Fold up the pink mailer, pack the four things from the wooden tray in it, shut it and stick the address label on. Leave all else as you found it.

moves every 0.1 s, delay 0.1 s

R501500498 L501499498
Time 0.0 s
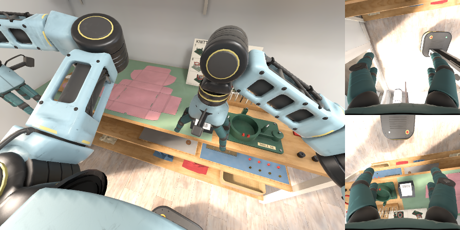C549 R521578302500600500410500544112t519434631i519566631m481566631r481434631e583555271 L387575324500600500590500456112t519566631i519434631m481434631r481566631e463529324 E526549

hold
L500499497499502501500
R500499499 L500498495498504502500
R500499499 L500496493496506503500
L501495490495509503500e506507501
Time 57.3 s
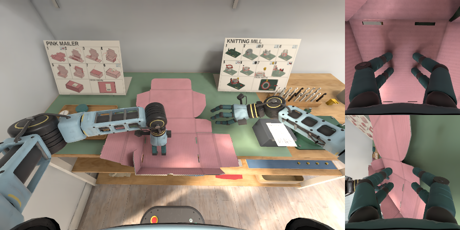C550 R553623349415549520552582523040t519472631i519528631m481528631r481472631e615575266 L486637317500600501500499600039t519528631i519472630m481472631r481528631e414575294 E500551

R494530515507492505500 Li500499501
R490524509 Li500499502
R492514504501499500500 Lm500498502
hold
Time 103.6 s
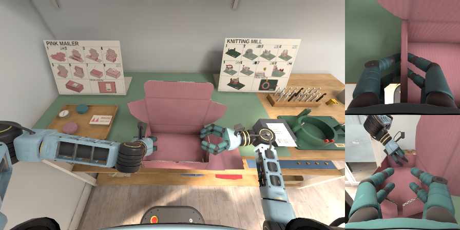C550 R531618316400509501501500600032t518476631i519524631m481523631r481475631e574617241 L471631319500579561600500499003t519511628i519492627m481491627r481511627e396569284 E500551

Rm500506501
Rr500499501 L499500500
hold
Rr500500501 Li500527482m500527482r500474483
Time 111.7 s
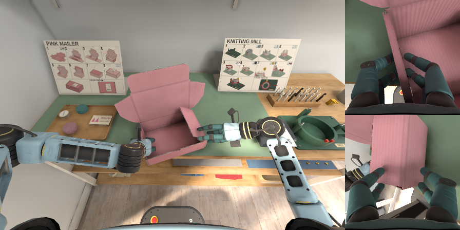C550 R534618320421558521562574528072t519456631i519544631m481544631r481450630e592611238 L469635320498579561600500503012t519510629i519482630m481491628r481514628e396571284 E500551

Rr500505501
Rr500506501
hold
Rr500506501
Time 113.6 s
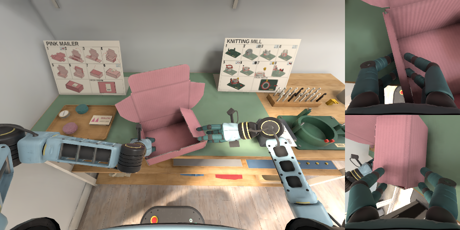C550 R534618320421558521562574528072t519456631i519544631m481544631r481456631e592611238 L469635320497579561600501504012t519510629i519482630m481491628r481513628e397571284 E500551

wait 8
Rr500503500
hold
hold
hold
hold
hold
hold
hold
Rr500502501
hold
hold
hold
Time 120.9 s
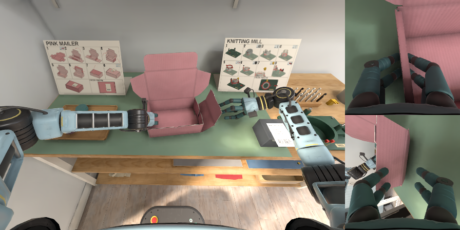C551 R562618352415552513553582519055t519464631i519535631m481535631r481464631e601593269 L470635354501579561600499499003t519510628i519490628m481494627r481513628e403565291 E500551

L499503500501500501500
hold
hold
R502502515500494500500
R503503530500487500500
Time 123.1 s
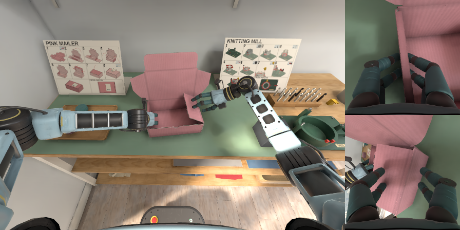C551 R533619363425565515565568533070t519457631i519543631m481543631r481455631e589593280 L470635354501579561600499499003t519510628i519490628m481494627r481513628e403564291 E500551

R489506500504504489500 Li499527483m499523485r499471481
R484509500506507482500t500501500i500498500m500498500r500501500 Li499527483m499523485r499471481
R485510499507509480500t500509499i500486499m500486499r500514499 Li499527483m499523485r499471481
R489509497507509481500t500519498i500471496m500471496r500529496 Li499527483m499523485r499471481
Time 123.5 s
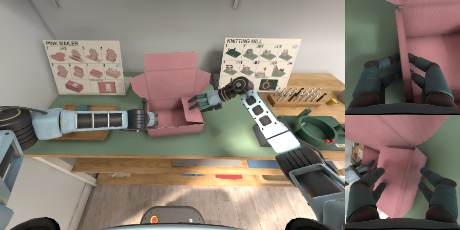C551 R529622363438575523578555532067t519458631i519541631m481541631r481456631e590593280 L470635354502579561600499499003t519510628i519490628m481494627r481513628e403564291 E500551

R492508497507508482500t500527495i500460490m500460490r500541491 Li499527483m499523485r499470481
R494508497507508483500t500499500i500503500m500503500r500502500
R493507496507507485500i500511501m500511501r500491501
R493507496508506487500i500515502m500515502r500485502
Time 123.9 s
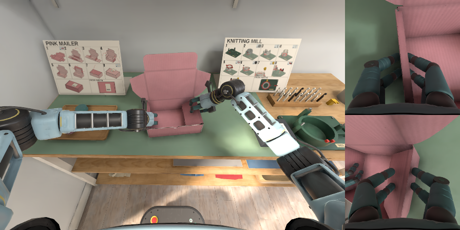C551 R528624363457583535590535527045t519469630i519531630m481531630r481470630e590593279 L469635354502579561600499499003t519509628i519490628m481493627r481513627e403564291 E500551

R496509497507506488500i500511501m500511501r500489501
R499508498507506489500t500503500i500498500m500498500r500502500
R501508498507505491500t500508500i500487499m500487499r500513499
R502508498507504493500r500515499
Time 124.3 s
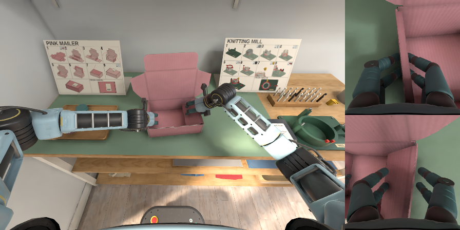C551 R528627362471585544595520523052t519467631i519535631m481535631r481463631e590594279 L470635354502579561600499499003t519509628i519490628m481494627r481513628e404564291 E500551

R503508499507504494500
R503508499507504495500t500503500i500493499m500493499r500511499
R504508499507503496500t500503500i500493499m500493499r500510499
R504508500507501498500t500503499i500493498m500493498r500510498
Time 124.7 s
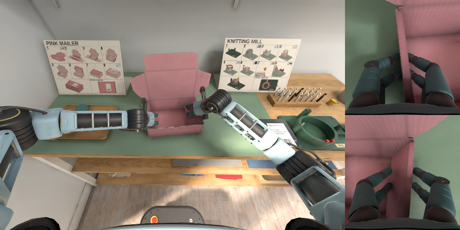C551 R529630362478582553597513520037t519473631i519526631m481526630r481472631e591596277 L470635354502579561600499499003t519509628i519490628m481494627r481513628e404564291 E500551

R504508500507500500500t500508498i500488497m500489497r500514497
R504507500506501499500t500509498i500488497m500488497r500514497
R504506499505503496500t500508498i500488497m500488497r500514497
R504504499503505493500t500505499i500489497m500490498r500512497
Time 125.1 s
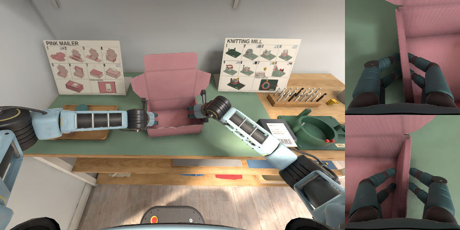C551 R530631362481578559598509519021t519481629i519519629m481518628r481480629e592597274 L469635354502579561600499499003t519509628i519490628m481493627r481513627e403564291 E500551

R504504499501507492500t500504499i500490497m500490497r500512496
R505504500501507492500i500489497m500490497r500514496e490505503
Rt500503499i500489496m500489496r500516495
R504504500500502496500t500503499i500489496m500489496r500518495
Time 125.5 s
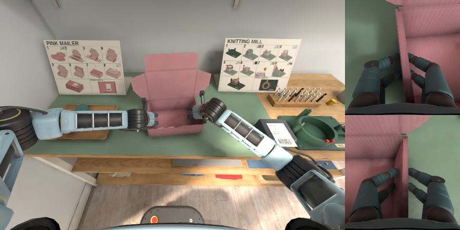C551 R531631362491578561599502512016t519484628i519516629m481516628r481478629e590598275 L470635354502579561600499499003t519510628i519490628m481494627r481513628e404564292 E500551

Rt500504499i500488495m500488496r500520494
R504503500t500505498i500487494m500487495r500521493
Rt500506498i500486494m500486494r500522492
R504502500i500485493m500485493r500523492
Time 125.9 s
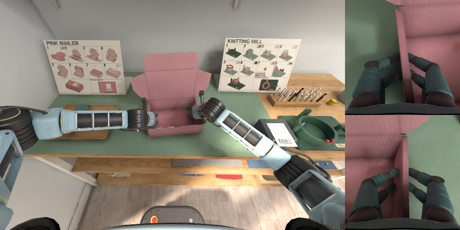C551 R531631362492579561599501512015t519485628i519516629m481515629r481478629e590598275 L470635354502579561600499499003t519510628i519490628m481494627r481513628e404564291 E500551

R503500500t500507498i500484493m500484493r500524492
Rt500507497i500482492m500483492r500525491
R503499500t500508497i500481491m500482491r500526490
R503498500i500480490m500481490r500527489
Rt500509496i500479489m500479489r500528488 L500503499
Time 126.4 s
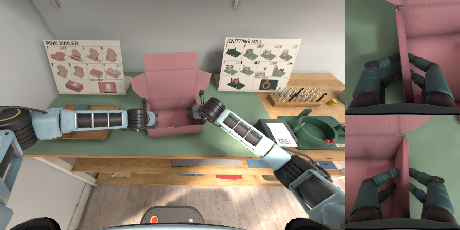C551 R531631362492579561599501512013t519486628i519515629m481515628r481479629e590598275 L470635354502579561600499499003t519510628i519490628m481494627r481513628e404564291 E500551

Ri500478489r500529488
Rt500510496i500477488m500478488r500530487
Rt500511495i500476487m500476487r500530486
Ri500475486r500531485
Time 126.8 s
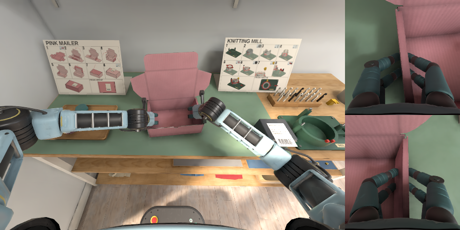C551 R531631362492579561599501512012t519486627i519515629m481514628r481480629e590598275 L470635354502579561600499498003t519510628i519490628m481494627r481513628e404564291 E500551

Rt500511495i500474485m500475486
Rm500475485
Rt500515494i500473484m500472483r500524488
Rt500516494
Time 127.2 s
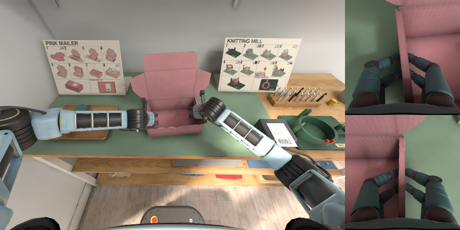C551 R532631362493579561599500511004t519490626i519510627m481510627r481490626e590598275 L470635354502579561600499498003t519509628i519490628m481494627r481513628e403564291 E500551

Lt499483491i499527483m499523486r499470480
Rt500515493i500472482m500472482r500525486
Rt500515492i500471481
Rm500471481
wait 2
R498504499t500513494i500474484m500474484r500522488
R498510499t500508496i500480489m500480489r500515493
R498514498t500505498i500484492m500484492r500511496
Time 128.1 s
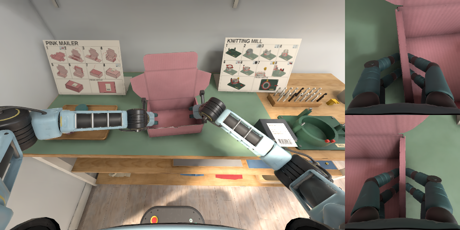C551 R532631362493579561599500512003t519491627i519510628m481510628r481491627e590598275 L470635354502579561600499499003t519510628i519490628m481493627r481513627e403564291 E500551

R499518498t500503499i500487494m500487494r500508497
R499519498499500500500t500503500i500490496m500490496r500510496
Rt500502500i500492497m500492497r500509497
Rt500502500i500493498m500493498r500508497
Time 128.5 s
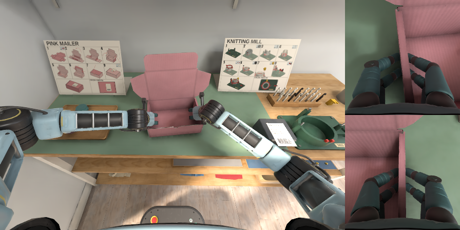C550 R532634363493578562599500512005t519489628i519510628m481510628r481490628e590599275 L470635354502579561600499499003t519510628i519490628m481493627r481513627e404565292 E500551

Rt500501500i500494498m500494498r500507498
Ri500494498m500494498r500506498
Ri500494498m500495498
Rt500501500i500495498r500505498 Li499527483m499523485r499469479
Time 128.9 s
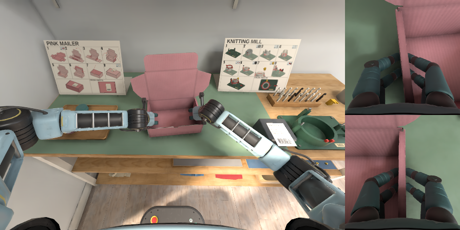C550 R532634362493579560599500512006t519489628i519511628m481511628r481489629e589598276 L470635354502579561600499499003t519510628i519490628m481493627r481513627e404565292 E500551

hold
R498507500t500502499i500493497m500493497r500507497 L500502500t501487494i499521488m499517490r499475485
R498502500 L500500500t501490495i499517491m499513493r499479488
R498499496502502500500i500492497m500492497 L500499500t500492497i499514494m499510496r499482491
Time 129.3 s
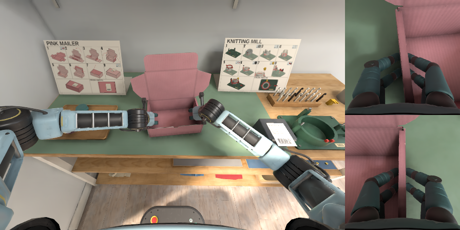C550 R532634362493580560599500512006t519489628i519511628m481511628r481490629e589598275 L470635354502579561600499499004t519510628i519490628m481493627r481513628e404564292 E500551

R498499489502505500500e505499497 Lt500494498i499511495m499507497r499484492
R498499482502508500500e506498496 Lt500495498i499510496m499506497r499485493
R498500476502510500500e508495498 Li499508497m499505498r499487494
R498500479502508500500t500501499i500496498m500496498r500504498e507495500 Lt500497499i499504498m499503499r499493497
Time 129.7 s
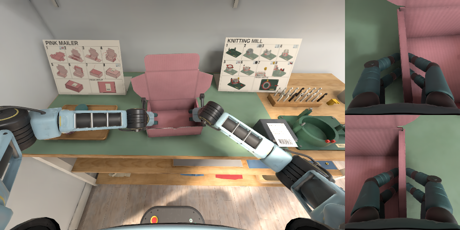C551 R532634357498579561600500504006t519489628i519511629m481511629r481490629e591597274 L470635353503580561600499498005t519511629i519490629m481492628r481513628e403564290 E500551

R497501486501505500500t500499500i500500499m500500499r500499500e504496502 Lt500499500i500499500m500501500r500500499
Rt500498500i500502500m500502500r500498500 Lt500501500i500497500m500499500r500502500
Rt500495501i500503500m500503500r500495501 Lt500502499i500495500m500497499r500504500
Rt500493501i500506500m500506500r500492501 Lt500506500i500491501m500491501r500507501
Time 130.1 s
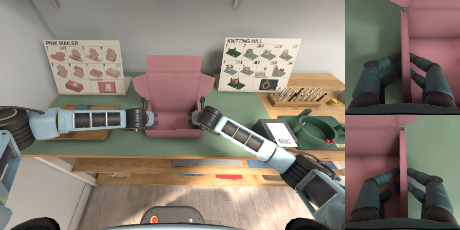C551 R532634354500579561600500500011t519487628i519514629m481515629r481488629e593596274 L469635353503580560600499497010t519514629i519488629m481491628r481516628e403564291 E500551

R499501498t500492502i500508501m500508501r500491502 Lt500508501i500491502m500489502r500510502
Rt500494502i500508502m500509502r500492502 Lt500509502i500492502m500490503r500507503
Rt500496502i500505502m500505502 Lt500505501m500493502r500502502
Rt500497501m500502501r500497501 Lt500502501i500497501m500495501r500500501
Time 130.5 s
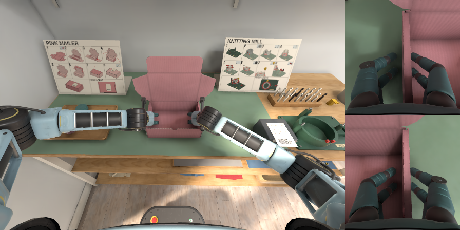C551 R532634354500579561600500500027t519479631i519522631m481523631r481479631e593596274 L470634354502580561600499498028t519523631i519479630m481480630r481524630e403564291 E500551

Li500498501
hold
Rr500499500 Li500499500
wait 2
R500481499e505488509 L501481499
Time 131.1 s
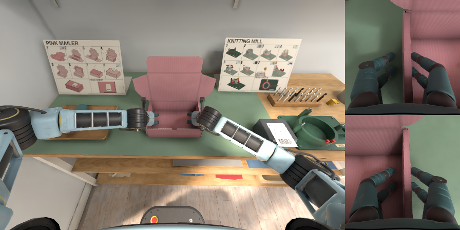C551 R532634354501579561600499500030t519477631i519523631m481523631r481477631e593596274 L470634354501580561600500498030t519523631i519477631m481477631r481523631e404564291 E500551

R501462499e508481514 L500461499
R504449495499500501500 L495448499500500500500
R508449488497499503500 L486450496498500500500t500506500i500493500m500494500r500506500e484472492
R515458476494498506500 L470462494496501501500t500517500i500483500m500483500r500517500
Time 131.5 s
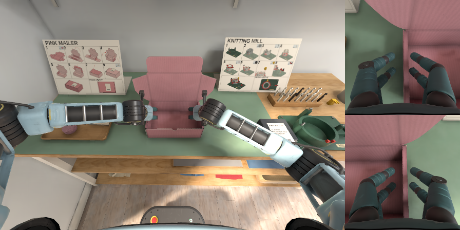C551 R533619352499579561600501500030t519477631i519523631m481523631r481477631e596590278 L468620353501580560600499498032t519524631i519476631m481476631r481524631e399557289 E500551

R524467465491497508500 L454476492494502501500
R533478453488496511500 L439490491492502501500i500488500r500515500
R539485445486494513500 L428499489490503501500m500494500
R543490440484494514500 L421504488489503501500r500503500
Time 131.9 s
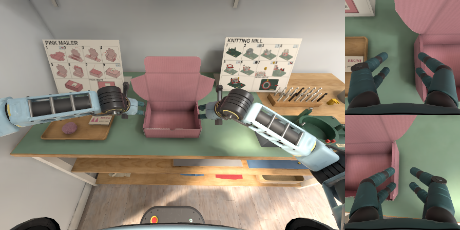C551 R543610338487585551599513504030t519477631i519523631m481523631r481477631e611583267 L449615350502585553600500496063t519540631i519461631m481461631r481541631e387552277 E500551

R544491438483493514500 L419506487489503501500r500499500
R543491436483493515500 L419507488489503501500
R542491436483493515500e528375430 L419507488489503501500
R541490437483493515500 L419507488489503501500
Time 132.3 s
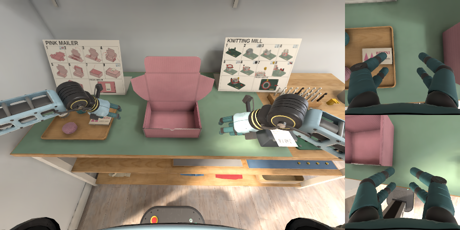C551 R557608316468589532595531508030t519477631i519523631m481523631r481477631e627554244 L421617347503591542600500492064t519540631i519460631m481460631r481541631e377552261 E500551

R544489439483495515500 L419507488489503501500
R546488441484496515500 L419508488489504501500
R543489445485496515500 L420507488489504502500
R530492461490497512500 L421506488490504502500
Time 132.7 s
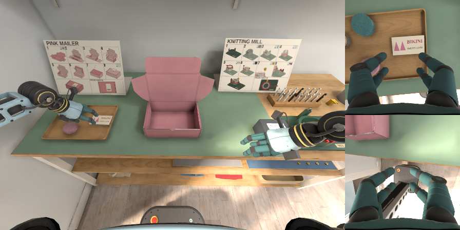C551 R572605295453587513588547506030t519477631i519523631m481523631r481477631e622524224 L393621343505595529599499487064t519540631i519460631m481460631r481540631e375552253 E500551

R515495480494498507500 L425506489490503502500
R505498493 L447504492493502502500
L473502496
hold
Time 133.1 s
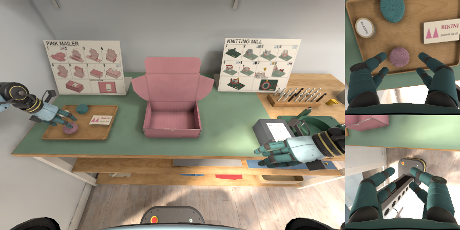C551 R575604290447585508585553505030t519477631i519523631m481523631r481477631e621523220 L373622339504598520599499484064t519540631i519460631m481460631r481540631e375552253 E500551

hold
hold
hold
hold
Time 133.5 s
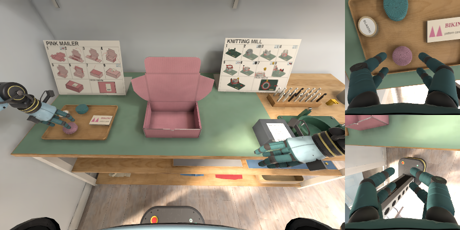C551 R575604290447585507585553505030t519477631i519523631m481523631r481477631e621523220 L373622339503598520599500484064t519540631i519460631m481460631r481540631e375552253 E500551

hold
L500499499
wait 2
L501511500
L502522502
L502531502
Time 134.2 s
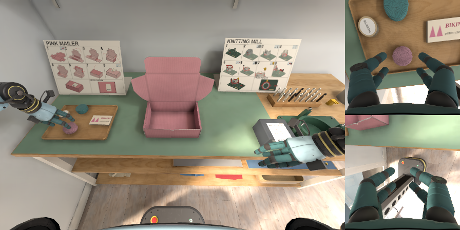C551 R575604290447585507585553505030t519477631i519523631m481523631r481477631e620523220 L373624339503598520599500484064t519540631i519460631m481460631r481540631e375553254 E500551

L501531501t500494500i500506500m500506500r500494500e503504510
L500525499t500488500i500512500m500512500r500488500e502501508
L500517499t500488500i500512500m500512500r500488500e502500506
L500509499t500488500i500512500m500512500r500488500e501501503
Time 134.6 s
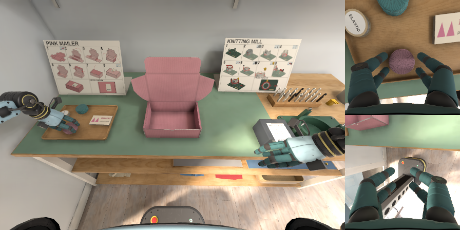C551 R575604290447585507585553505030t519477631i519523631m481523631r481477631e620523219 L373634340503598520599500484050t519533631i519467631m481467631r481534631e376554257 E500551

Lt500498500i500502500m500502500r500498500
Lt500495498i500509498m500508498r500492498
Lt500490497i500517495m500516496r500485496
Lt500487496i500521494m500520494r500481495
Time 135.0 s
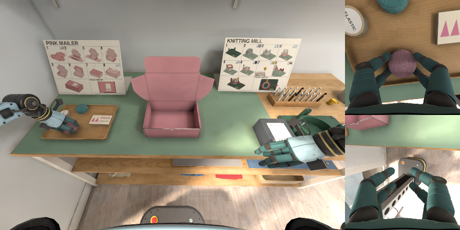C551 R575604290447585507585553505030t519477631i519523631m481523631r481477631e620523220 L373635340503598520599500484041t519528631i519471631m481471631r481529631e376554258 E500551

hold
Li500518495m500517495
hold
L501490499t500490498
L503471499500501500500
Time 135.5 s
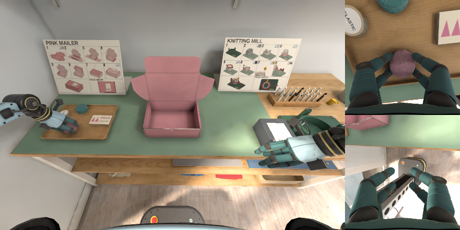C551 R575604290447585507585553505030t519477631i519523631m481523631r481477631e620523219 L373635340503598520599500484035t519525630i519474630m481474630r481526630e376554257 E500551

L514459501500503500500
L533461502500507500500
L552470504500511500500
L567479506500514500500
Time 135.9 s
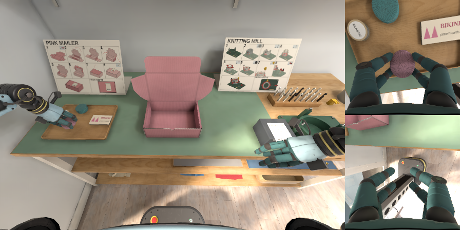C551 R575604290447585507585553505030t519477631i519523631m481523631r481477631e620523220 L382622341504598520597500478034t519525630i519475630m481475630r481525630e376551255 E500551

L575484507499516500500
L578487507499517500500
L579487507500517499500
L579487507500517499500e516495533
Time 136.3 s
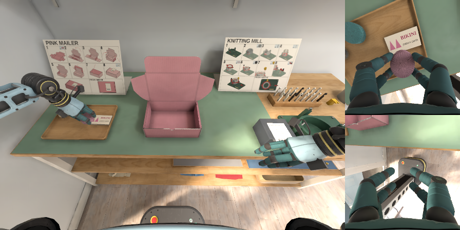C551 R575604290447585507585553505030t519477631i519523631m481523631r481477631e620523219 L408618344507598519591501459034t519525630i519475630m481475630r481525630e378551263 E500551

L580487507500517499500e519494536
L580487507500517499500e524493540
L579488507500517499500e528494541
L579488506500517499500e532495541
